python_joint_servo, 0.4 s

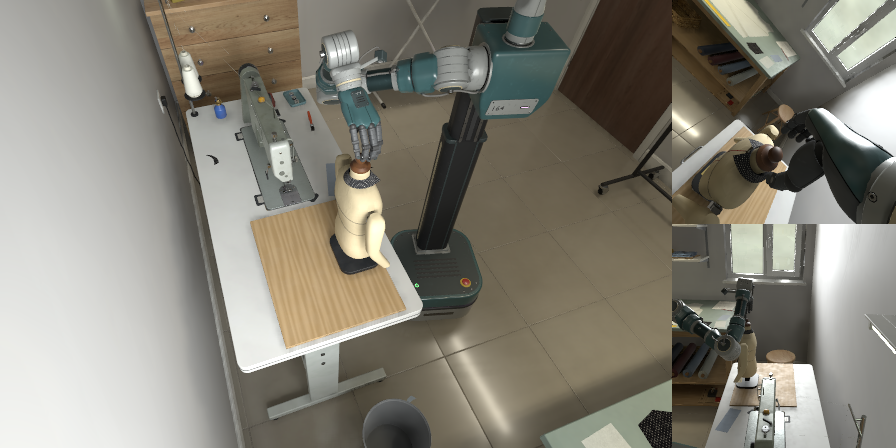R joints -44 62 91 123 104 -96 -17, 285 -424 438, 9 -4 -99, 90 43 7, 66, tips 15 6 124, 21 87 126, 4 88 125, -13 87 122, -27 87 110. Torso joints 757. Base. Camera 1059 -548 1102, -63 5 -78, 7 100 1
arm.servo_j([-0.769, 1.075, 1.587, 2.142, 1.819, -1.680, -0.289])
arm.gripper.move(0.066)
arm.move_thumb(0.015, 0.006, 0.124)
arm.move_index(0.021, 0.087, 0.126)
arm.move_middle(0.004, 0.088, 0.125)
arm.move_ring(-0.013, 0.087, 0.122)
arm.move_little(-0.027, 0.087, 0.110)
torso.move(0.757)
base.move(0.000, 0.000, 0.000)

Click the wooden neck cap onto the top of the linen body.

arm.servo_j([-0.724, 1.101, 1.724, 2.238, 1.914, -1.795, -0.113])
arm.move_ring(-0.013, 0.088, 0.122)
arm.move_little(-0.028, 0.089, 0.109)
